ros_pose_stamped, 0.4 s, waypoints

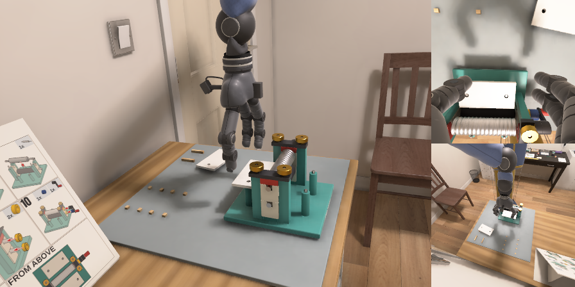R 770 -100 113, 0 0 -100, -41 -91 0, 99, tips 0 -62 177, 15 60 178, -15 60 178. Camera 777 612 429, 7 -92 -38, -100 -4 -8
pose: {position: {x: 0.7701, y: -0.0999, z: 0.1129}, orientation: {x: -0.978, y: 0.210, z: -0.002, w: 0.000}}
gripper: {position: 0.0994}
thumb: {thumb_x: 0.0000, thumb_y: -0.0622, thumb_z: 0.1765}
index: {index_x: 0.0152, index_y: 0.0598, index_z: 0.1783}
middle: {middle_x: -0.0152, middle_y: 0.0598, middle_z: 0.1783}

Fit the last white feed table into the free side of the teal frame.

pose: {position: {x: 0.8194, y: -0.2341, z: 0.0713}, orientation: {x: -0.964, y: 0.264, z: -0.001, w: 0.000}}
gripper: {position: 0.0981}
thumb: {thumb_x: 0.0000, thumb_y: -0.0615, thumb_z: 0.1765}
index: {index_x: 0.0152, index_y: 0.0594, index_z: 0.1783}
middle: {middle_x: -0.0152, middle_y: 0.0594, middle_z: 0.1783}
